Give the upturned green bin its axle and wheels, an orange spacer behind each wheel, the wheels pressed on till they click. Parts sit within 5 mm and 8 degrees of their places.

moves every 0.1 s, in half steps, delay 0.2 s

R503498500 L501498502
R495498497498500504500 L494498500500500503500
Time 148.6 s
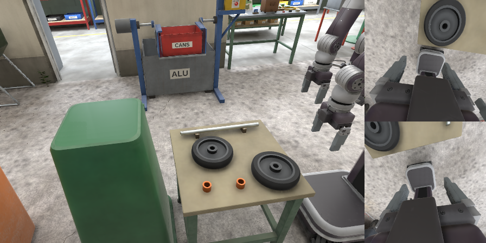C536 R641628466501600500489500599094e673511479 L620632398499600500489500599094e665521398

R483498493495500510500 L482498500501500510500
R467496486493500517500 L463496500499500520500
R449492478490500525500 L445490500499500530500
R437486473486500533500 L433486499500500534500
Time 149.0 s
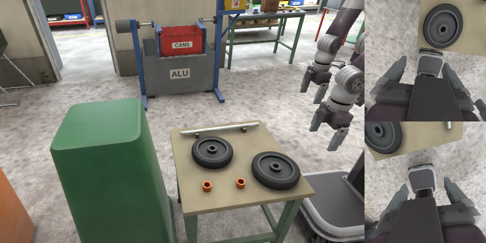C536 R636628464494600497489502599094e673511479 L616632398492600500489499599094e665521398

R434482472486500536500 L429482498500500537500
R435476471486500536500 L428476499500500540500
R437470473483500536500 L428468499498500541500
R440464473483500536500 L432464501498500541500
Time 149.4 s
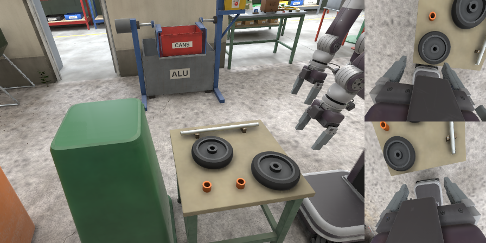C536 R622625458469594488487509599094e673511479 L600628397465594500490496599094e665522398

R441460474485500537500 L435460501500500540500
R445458476486498536500 L436454500500500540500
R452460478488496532496 L441450499500500540500
R467470481491488523500 L443446499500500540500e497498500
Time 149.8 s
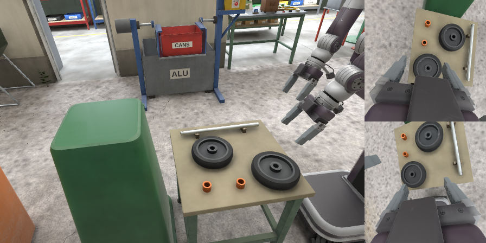C536 R608617453446581478484516597094e674512479 L585620397440580500491494599094e666522398

R488484484499476514493e494500502 L448442500499500538500e494496500
R507502481504468507500 L455442500497502537500
R520514477505466503496 L463446500499504533500
R529520472506464500500 L477460504497510521500
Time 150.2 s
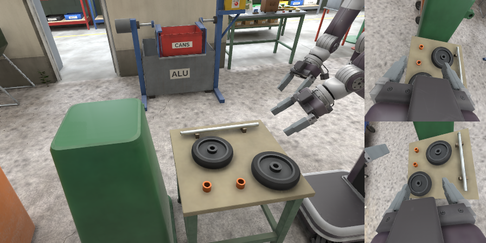C536 R604614448441573467466515593085e672512480 L573608397420560500494492600094e665521398

R535524467508462501496 L494480508494520505500
R538530462508462501500 L509500511492526494500
R543532458506464500496 L522516513490530488500
R547536457506464500500 L528524518490532485500
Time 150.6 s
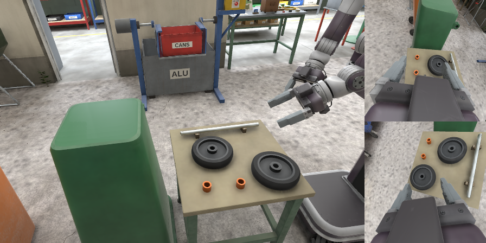C536 R611619441451575456441509580077e669514478 L571604399417555509508496600094e666521396

R550538454508462501495 L534530521490532482500
R549540453508462501500 L538534523490532482500
R549540453507464499496 L542538524488532484500
R550538454506464500500 L543538526488534484500
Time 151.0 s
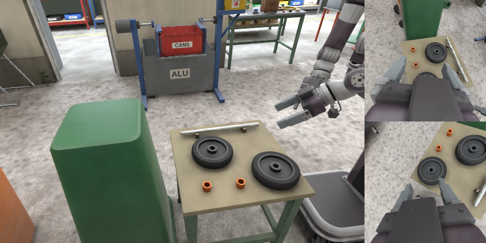C536 R621628431465578449421505561068e665519472 L578610403428566523532501595094e665520394

R550538454507462502496 L545536525490534482500
R548538458508462501500 L544536523490532482500
R545534461507464499495 L541534523490532485500
R541530465507464499500 L537530521490532485500
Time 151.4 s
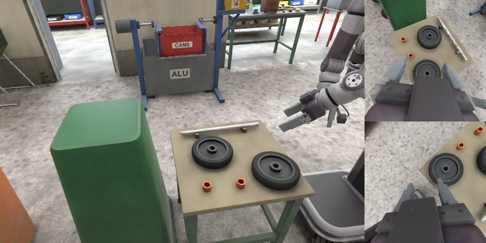C536 R630635421478581445408502540060e663523466 L586618408442575532552503586094e663520393

R538528470507464502497 L534526518490532482500
R532522475507464502500 L527520513488532484500
R527516482507462499497 L521514509490530485500
R518512490507466499500 L515508505492522488500
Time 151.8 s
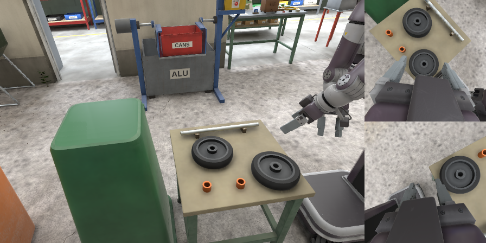C536 R639643413495584447400500510052e660529457 L594625412463585538573502568094e659522394

R512508495506474500500 L508502503495512494500
R507502499503484500500 L504498502
L503498500500502500500
hold
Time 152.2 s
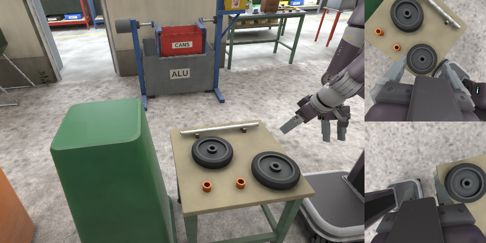C536 R642645411505587450400500490049e658530455 L596626412472588538580500560094e658523394

hold
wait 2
R503498500 L503498503
R504496502
L503496503
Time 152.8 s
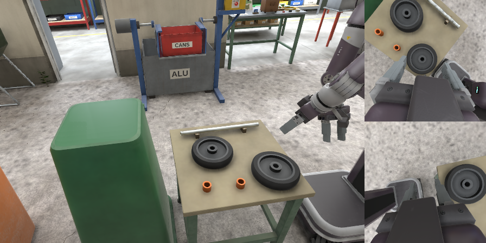C536 R642645411506587450401500489049e657530455 L596626412472588538581500559094e658523394

hold
hold
hold
R503504500e500506500 L503504500e500510500
R503518500e500520500 L503516500e500522500
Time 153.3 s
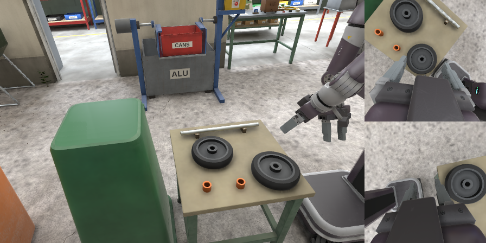C536 R642644411506587450401500489049e658530455 L596626413472588538581500559094e658523394

R501532502e500534500 L501532502e498534501
R501544502e496544498 L501544502e494544500
R501546502e495546497 L501546502e494546500
R501540502e497542500 L501540502e497542500
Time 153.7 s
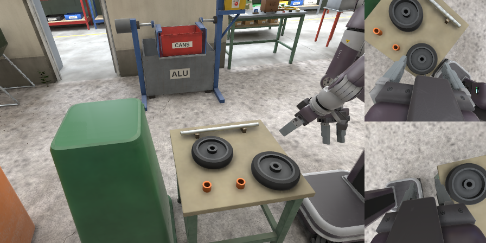C536 R642650411506587450401500489049e657537454 L596632413472588538581500559094e658530394

R501536502e500538500 L503536500e500540500
R501536502e500540500 L503536500e500540500
R503534500e501538502 L501534502e500538500
R501522502e505528503 L501522502e506532500
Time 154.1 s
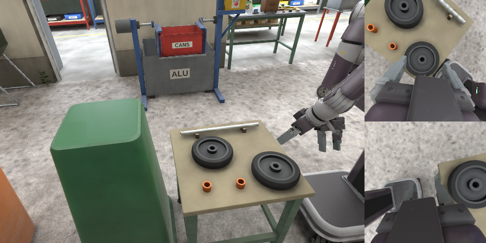C536 R642660411506587450401500489049e657546454 L596641412472588538581500559094e658539394

R501508502 L501508502
hold
hold
hold
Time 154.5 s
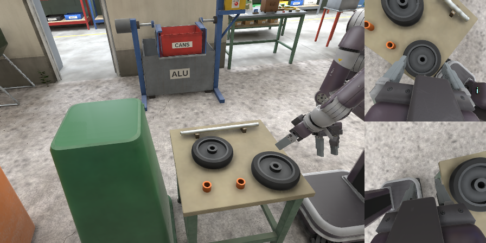C536 R642664411506587450401500489049e658549455 L596645413472588538581500559094e659543394

hold
hold
B500496503
B500490509
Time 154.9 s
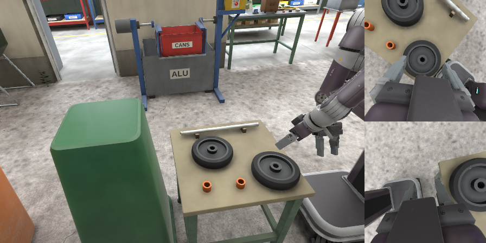C536 R642664411506587450401500489049e658549455 L596645413472588538581500559094e658543394

B501484514
B501478519
B502473524
B502467529
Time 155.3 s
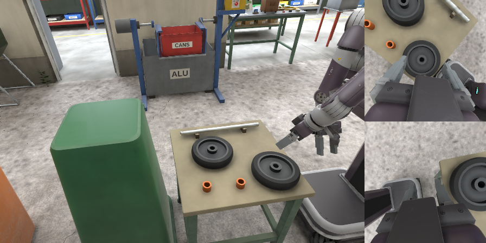C536 R643664414508587451401500485049e657549459 L596645414470588537578500562094e659543398

B502462534
L503498503 B503457539
B504452542
B504448546
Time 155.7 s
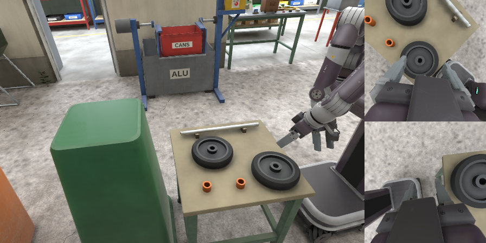C536 R643664422513587452403500475049e652549468 L598645417467588534571500570094e662543408

B504444550
B505441553
B505438555
B505435558
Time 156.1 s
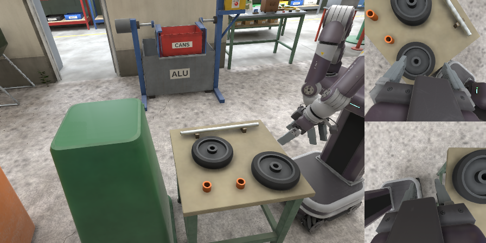C536 R643664432519587454407500462049e647549477 L598645421463588529561500579094e663543418

B506432560
B506430562
B506429563
B507429564
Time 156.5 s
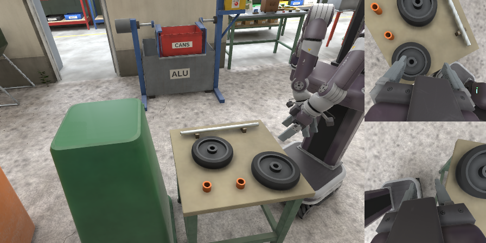C536 R639664448528587459417500444049e633549494 L598645428457588521544500590094e661543441

B507429564
B506429563
B506429563
B506430562
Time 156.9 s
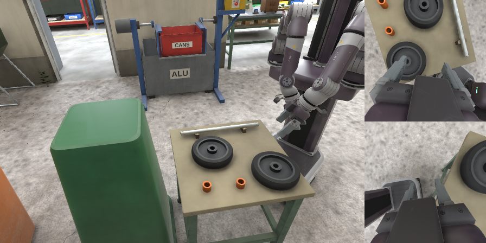C536 R634664461535587464428500431049e622549503 L596645434455588513528500596094e658543454

B506432560
B506434558
B506437556
B505440554
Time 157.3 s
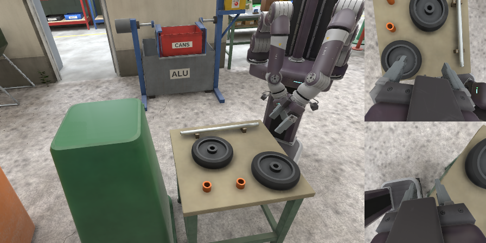C536 R624664475542587472444500417049e601550514 L593645440453588503507500600094e648543476

B504444551
B504448547
B504452542
B503456538
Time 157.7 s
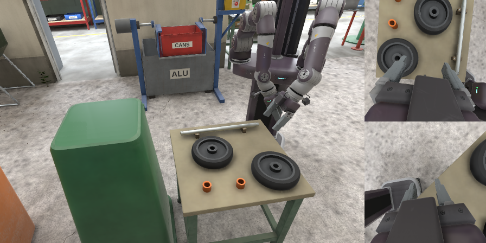C536 R617664482545587478456500410049e590549518 L591645444453588496493500600094e641543485

B502461535
B502466530
B502472525
B501478520
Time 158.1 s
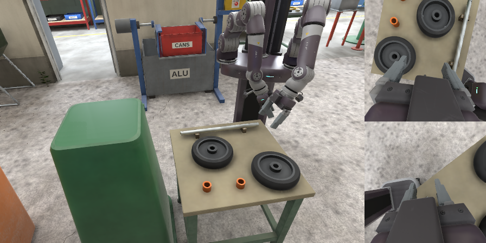C536 R609664488547587484467500406049e578549520 L588645447454588491481500598094e633543494

B501484515
B500489509
B500495504
B501495504
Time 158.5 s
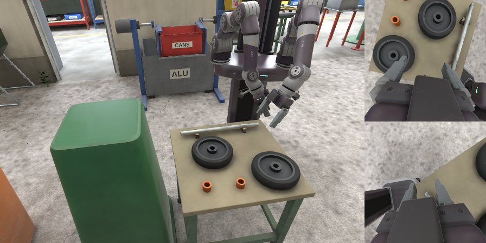C536 R605664490548587487473500404049e571549521 L587645448454588488476500597094e628543499

B503488509
B506477517
B508466524
B510457530
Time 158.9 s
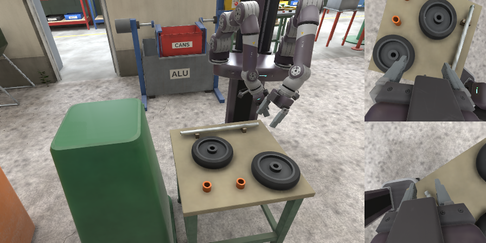C536 R603664490548587488476500403049e567549520 L586645448454588487473500596094e624543500

B513450536
B515444541
B516440544
B517438545
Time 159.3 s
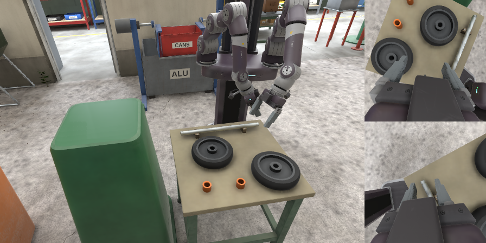C536 R590664491549587493486500401049e552549517 L577645447456588482463500593094e611543502

B517437545
B516438545
B515442543
B514447539
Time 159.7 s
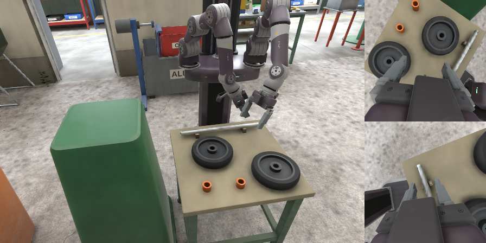C536 R574664489550587500500500400049e532549510 L567645444459588476450500587094e593543504

B513453534
B510461528
B508470522
B505480515
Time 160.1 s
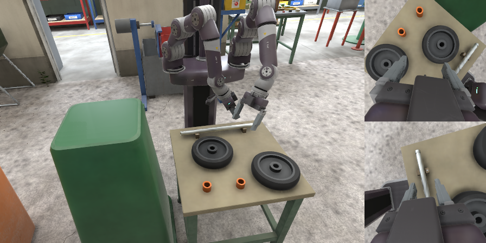C536 R563664487550587505510500400049e521549504 L561645441462588472442500581094e582543503

B502490507
hold
hold
hold
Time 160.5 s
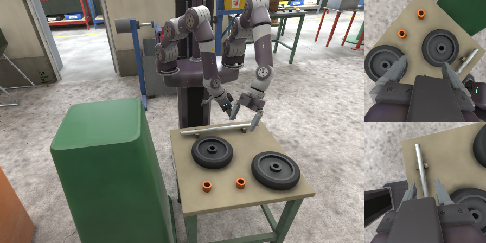C536 R559664486550587507514500401049e515549500 L559645440463588471439500579094e576542503

hold
hold
hold
hold
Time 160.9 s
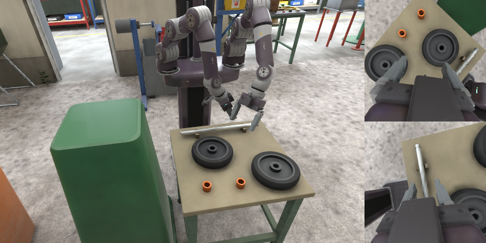C536 R559664486549587507514500401049e515549500 L559645440463588471439500579094e576543503

R501514504
R504534510
R505558515
R506574516
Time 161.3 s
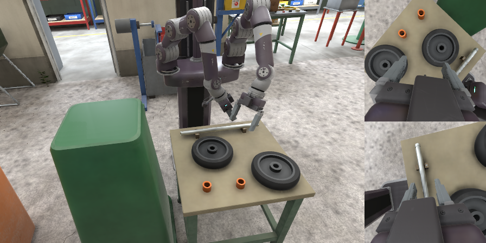C536 R559668487549587507514500401049e517553499 L559645440463588471439500579094e576543503

R503576513
R501566507
R498548504
R497532503
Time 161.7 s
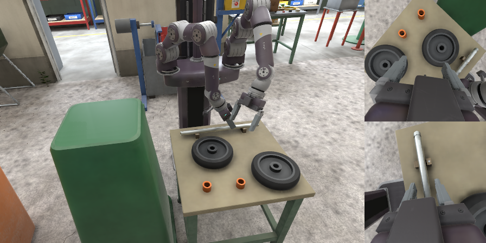C536 R561684489549587507514501401049e522567496 L559645440463588471439500579094e576543503

R498514501
R498504501
hold
hold
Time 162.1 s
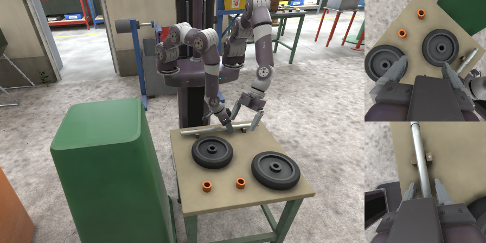C536 R560688489549587507514500401049e523571495 L559645440463588471439500579094e576543503

R500498500499500498460
R500498500499500498460
R498498501500500500462
hold
R500498503
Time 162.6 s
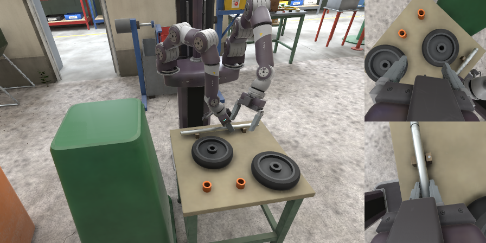C536 R561688489550586507514500401022e523571495 L559645440463588471439500579094e576543503

R500490503
R500476503
R498454501498500501500
R497432500496500501500
